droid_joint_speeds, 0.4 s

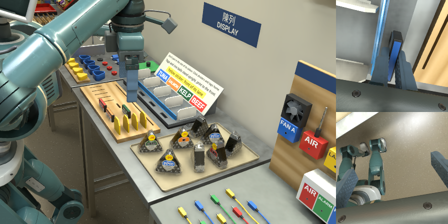R joints 165 58 -126 100 -50 115 -141, 324 -331 412, 0 0 -100, 0 -100 0, 110. L joints 80 71 -84 84 87 -86 -62, 465 467 64, 0 0 -100, -96 -26 0, 11. Torso joints 388. Base. Camera 229 -979 725, 24 83 -50, 97 -25 7

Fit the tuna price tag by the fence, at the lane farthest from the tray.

[0.00, 0.00, 0.00, 0.00, 0.00, 0.00, 0.00, 0.00, -0.04, -0.01, -0.01, -0.02, -0.01, 0.05, 0.00, 1.00, 0.000, 0.000, 0.000, 0.000]
